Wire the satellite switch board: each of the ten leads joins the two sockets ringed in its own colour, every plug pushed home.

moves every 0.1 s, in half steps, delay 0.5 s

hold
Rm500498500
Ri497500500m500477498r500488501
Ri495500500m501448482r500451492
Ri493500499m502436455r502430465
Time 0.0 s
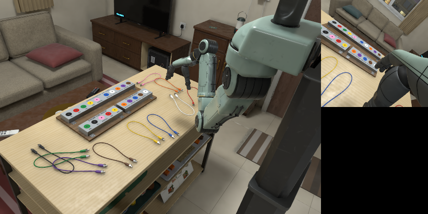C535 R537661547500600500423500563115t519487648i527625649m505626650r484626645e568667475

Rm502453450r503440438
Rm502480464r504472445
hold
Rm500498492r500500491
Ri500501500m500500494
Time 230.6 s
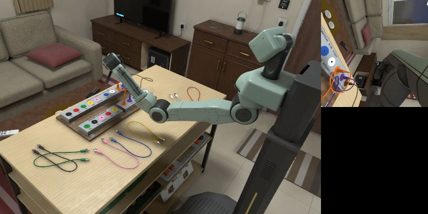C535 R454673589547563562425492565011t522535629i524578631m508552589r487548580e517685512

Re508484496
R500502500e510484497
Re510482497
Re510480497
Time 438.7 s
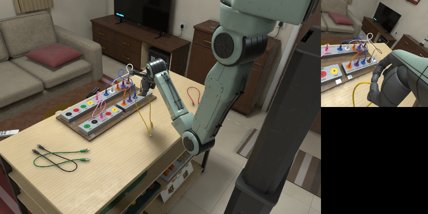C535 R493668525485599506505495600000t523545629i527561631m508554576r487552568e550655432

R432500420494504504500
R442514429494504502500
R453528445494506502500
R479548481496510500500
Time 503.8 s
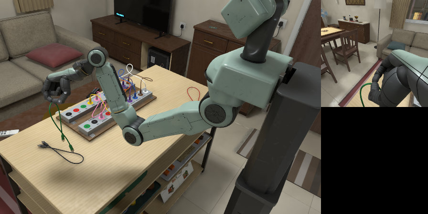C535 R406647458477584450408497538000t522546629i525563631m508553581r486550571e491673456

hold
hold
hold
hold
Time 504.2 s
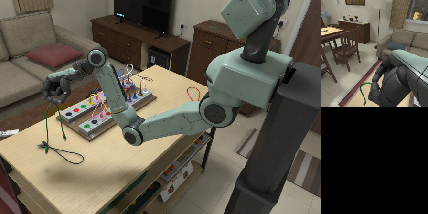C535 R406647458477584450408497538000t522546629i525563631m508553581r486550571e491673456

hold
hold
hold
hold
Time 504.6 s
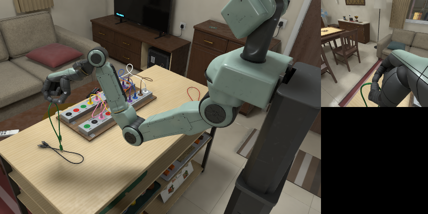C535 R406647458477584450408497538000t522546629i525563631m508553581r486550571e491673456

hold
R500500500
Re504498496
Re508494494
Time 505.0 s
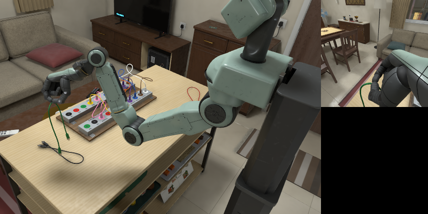C535 R406647458477584450408497538000t522546629i525563631m508553581r486550571e491673456

Re510494493
Re512494493
R500502500e512492493
Re515490491
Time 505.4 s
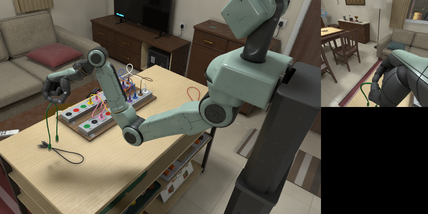C535 R406647458477584450408497538000t522546629i525563631m508553581r486550571e491673456

Re517488491
Re519484489
Re521484489
Re521482489
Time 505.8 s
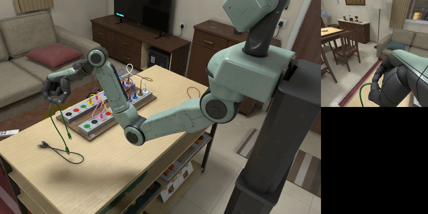C535 R406647458477584450408497538000t522546629i525563631m508553581r486550571e493672455

Re521482489
Re521480489
Re521480487
Re521478489
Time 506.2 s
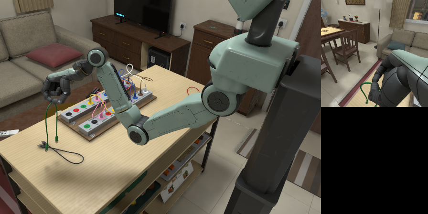C535 R406647458477584450408497538000t522546629i525563631m508553581r486550571e497669453

Re521478489
Re521478489
Re521478489
Re519476489
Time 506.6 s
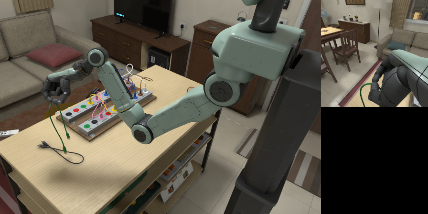C535 R406647458477584450408497538000t522546629i525563631m508553581r486550571e501665451

Re519476489
Re519474489
Re519474489
Re519474489
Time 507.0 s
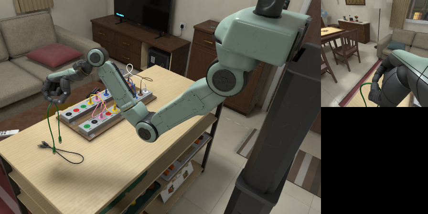C535 R406647458477584450408497538000t522546629i525563631m508553581r486550571e506659449

Re517472491
Re517472491
R500498500e514476493
Re510482495
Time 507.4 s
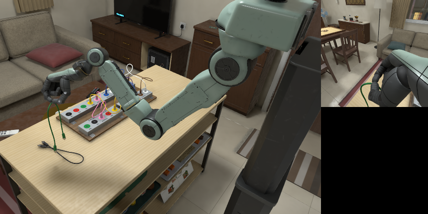C535 R406647458477584450408497538000t522546629i525563631m508553581r486550571e510654447

Re508486494
hold
Re504492498
hold
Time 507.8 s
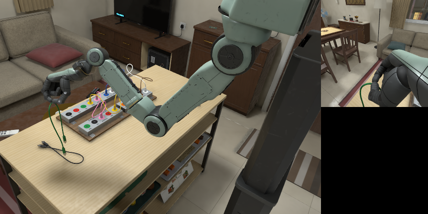C535 R406647458477584450408497538000t522546629i525563631m508553581r486550571e513648445

hold
hold
hold
hold
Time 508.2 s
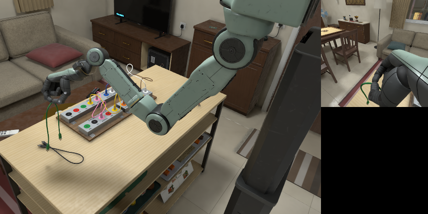C535 R406647458477584450408497538000t522546629i525563631m508553581r486550571e515644444

R514500499500508496500
R528504496498516492500
R542510492497522486500
R552510493497528484500t501505498i501496498m500500499
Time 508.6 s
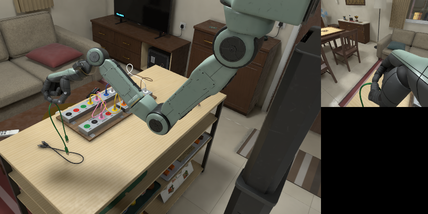C535 R406647458477584450408497538000t522546629i525563631m508553581r486550571e515644443

R556512493497532484500t501506497m500500498r500501498
R556514493497532482500i501495497m500500497
R554514493497532482500t501507496m500501497r500501497
R554512493497532484500i501494496
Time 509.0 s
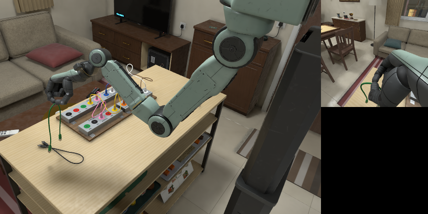C535 R410648458476584451411502546000t522546629i525563631m508553581r486550571e517645442

R552514493497532484500m500501498
R548516497497532484500r500501499
R544520502497534484500
R540526506497534484500
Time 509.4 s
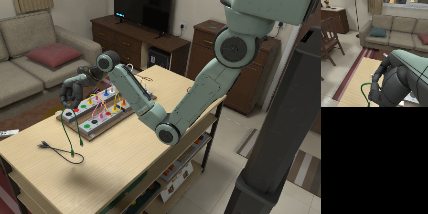C535 R423651457476586455426513566000t522547630i525563631m508553578r486551570e525649436

R535530510497534484500
R533536516499534484500
R531544526501532484500
R528550534503532484500
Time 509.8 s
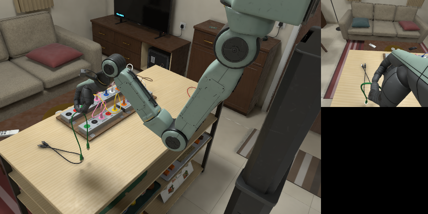C535 R434654456474588459447522582000t522547629i525563631m508554576r486552568e530652432

R531556548507532484500i501494497
R535560558509532486500
R540556568511528487500
R544550575513524489500i501494496
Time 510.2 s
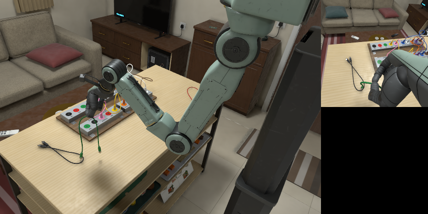C535 R441662459474590465472528592000t522547629i525563631m508554576r486552568e534653429

R548544579515520491500
R550542581516518493500
R548542581516516493500
R546548579516512493500
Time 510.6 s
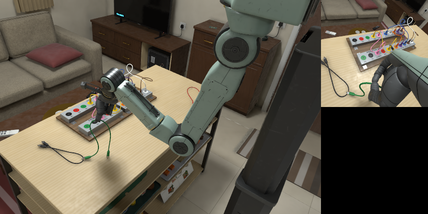C535 R449674471477594475498526597000t522547629i526563631m508554576r486552568e537654428

R542556572516510493500
R540564568516510495500
R535574560514508495500
R529582552512504495500
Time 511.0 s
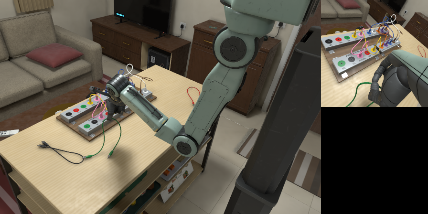C535 R459684489480597488515515598000t522547629i526563631m508554576r486552568e542655428

R525584546512504497500
R524582541512504497500
R518570531
R515556523504500500500
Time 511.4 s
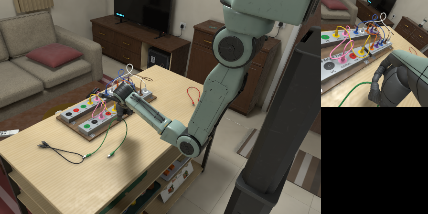C535 R469698505484599499523504597000t522547629i526563631m508554576r486552568e545655429

R511546519
R511540515
R506522508
R502506502i501495497
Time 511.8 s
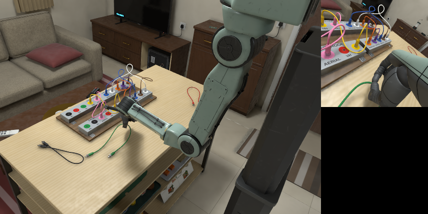C535 R475716515488599507526496597000t522547629i526563631m508554576r486552568e547656429

Rt501506497
Rt501504498i500497498m500499501r500499501
Rm500499503r500499502
Rr500499503
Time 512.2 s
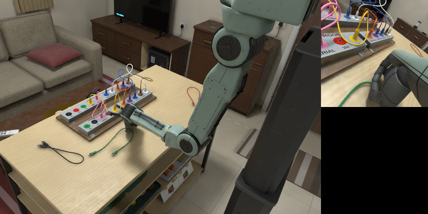C535 R477726519488599508526495597000t522547629i526563631m508554576r486552568e546655430

Rt501503498i500498499m500499503r500499503
R500500498t501498499i500504500m500500502r500498505
R500488496t501493499i499510500m500499509r500498508
R500468494500498500500t500491500i498511500r500498508
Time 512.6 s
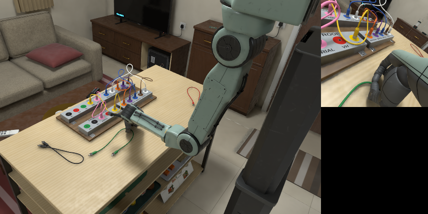C535 R477726519488599508526495597000t522547630i525563631m508554576r486552568e546655430

R499460490500496500500i499508500m499500507
R497466486500492502500
R497476482496484504500m500500502
R497484476494474508500
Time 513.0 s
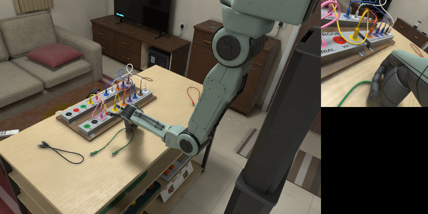C535 R477725519488599508526495597000t522546629i525565631m508553580r486549573e546655430

R498486472493470512500m500500501
R498486468493468514500
R496486464493468514500
R496490462493468514500
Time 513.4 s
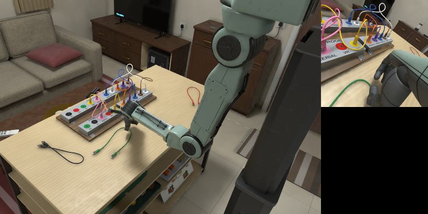C535 R477718516486599507521496598007t522538629i524575631m508552588r486548580e549656428

R496492462493468514500
R496494464493468514500
R496498464493468514500
R496502464495468514500
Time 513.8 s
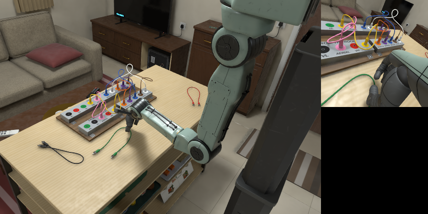C535 R476715509478597498498502600007t522537629i524575631m508552590r486548580e556657423

R496504464495468516500
R496506464493468516500
R496510464493470514500
R494512466495470514500
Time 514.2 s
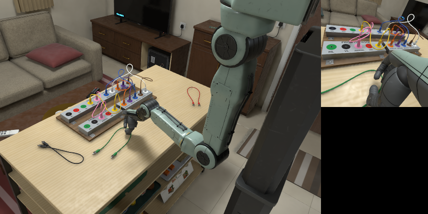C535 R474713500470594487473505596007t522537629i524575631m508552590r486548580e562657417

R494512464495468516500
R496510466495468516500
R498510470497472514500
R497508478497480512500
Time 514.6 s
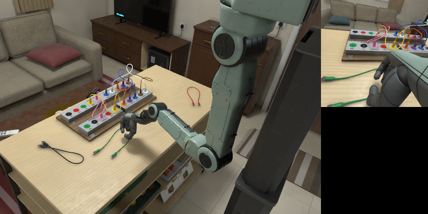C535 R473713492464590475450504587007t522537629i524575631m508552590r486548580e564656414

R497504486498488508500
R498502494
hold
hold
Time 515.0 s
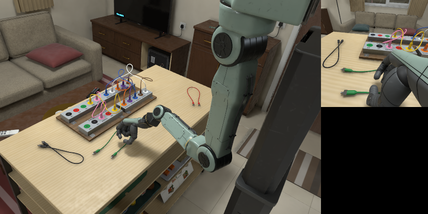C535 R472716484462585464431500572007t522537629i524575631m508552590r486548580e563656413

R493510486500494500500
R482520471500486500500
R476524463500482500500
R474526462500482500500
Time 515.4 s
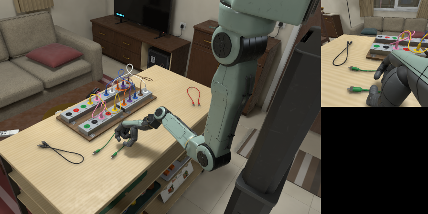C535 R471717481461583460426497567007t522537629i524575631m508552590r486548580e563657414

R478522467498482500500
R485518477498486500500
R493518486500492500500
R495518490
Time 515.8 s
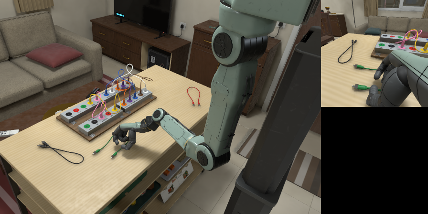C535 R469719477464583458421497562007t522537629i524575631m508552590r486548580e562657415

R496520494
R498520498
hold
Ri500498500
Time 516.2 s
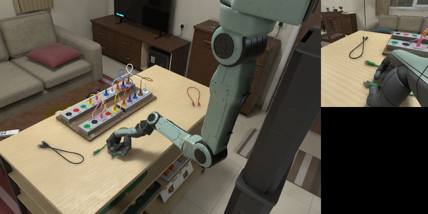C535 R465724470469583453415498552007t522537629i524575631m508552590r486548580e560657418

Rt499504501i500495500
R500512498
Ri501495500
Ri501495500
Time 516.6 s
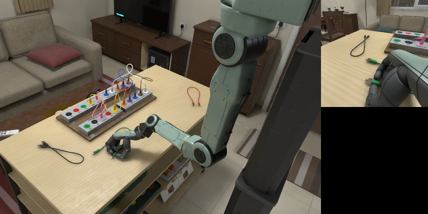C535 R464727469469583453414497551007t523538628i524575631m508552590r486548580e560657419

Rt498502500i501495500
Rt498500500i500498499
Rt499505498i501493496m500500497r500501498
Rt500510496i502490494m500500496r501500496
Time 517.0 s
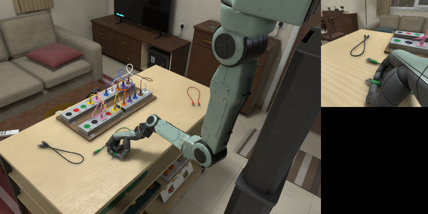C535 R464727469469583454414497551002t524540628i524571631m508552590r486548580e560657419

Rt499511495i502489494
Rm500500496r501500496
R502504498m500500496r500500496
R502496498m500500496
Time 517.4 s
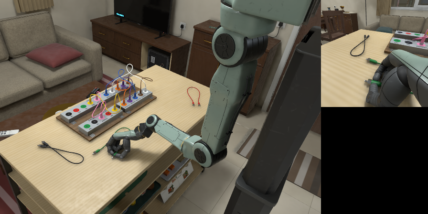C535 R464727469469583454414497551001t524540628i525568631m508552590r486548579e560657419

R502486498m500500496r500500497
R500476500t500509496i501492496m500500496r500501497
R500470500t500506498i501495498r500501497
R500472500t500505498i501496498m500500497r500501497
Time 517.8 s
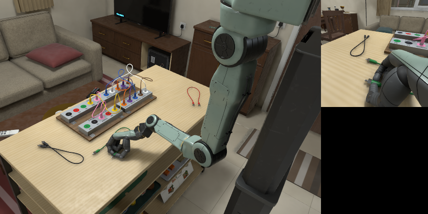C535 R464727469469584454414497551000t524541628i525566630m508552584r487548575e560657419

R500484500m500501497r500501497
Rr500501498
Rm500501499r500502499
hold
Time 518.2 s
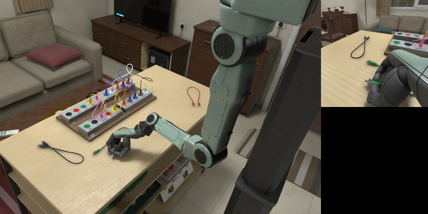C535 R464723469469583453414497551000t523541628i525566630m508553579r487549571e561657418

R500498500
R496492504506496502500
R489484509516492505500
R483474513524488507500
R481468515528486508500
